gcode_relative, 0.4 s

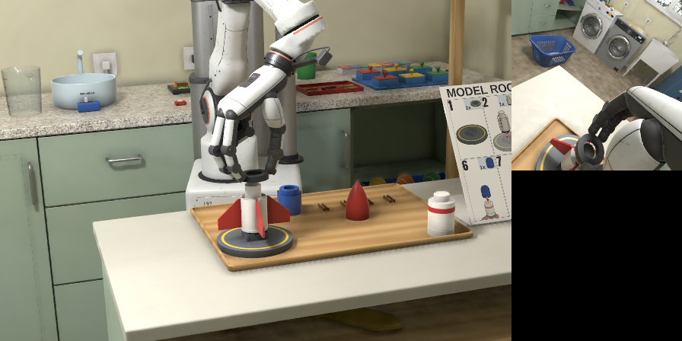R 654 76 161, 5 5 -100, 42 -91 -2, 47, tips 21 32 176, 34 101 178, 9 100 178, -15 60 80, -31 59 72. Base. Camera 2207 110 602, -96 -2 -28, -1 100 -3

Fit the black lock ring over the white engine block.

G91 G1 X-0.6 Y-3.0 Z-4.3 A-0.9 B1.1 C0.0 S32.6
